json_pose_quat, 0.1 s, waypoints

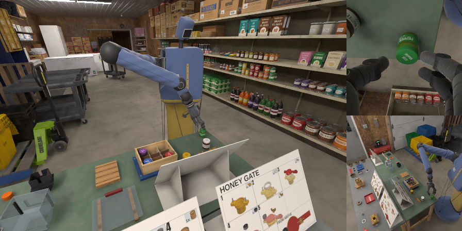R 504 133 901, -6 45 -89, -95 -31 -9, 51, tips 0 -37 177, 15 36 178, -15 36 178. Base. Camera 1524 -39 1485, -90 -3 -44, -2 100 -2
{"arm": {"position": [0.504, 0.133, 0.901], "rotation": [0.170, -0.793, 0.563, 0.160], "gripper": 0.051, "thumb": [0.000, -0.037, 0.177], "index": [0.015, 0.036, 0.178], "middle": [-0.015, 0.036, 0.178]}, "base": [0.000, 0.000, 0.000]}

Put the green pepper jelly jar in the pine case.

{"arm": {"position": [0.501, 0.134, 0.886], "rotation": [0.169, -0.792, 0.564, 0.161], "thumb": [0.000, -0.038, 0.177]}, "base": [0.000, 0.001, 0.000]}
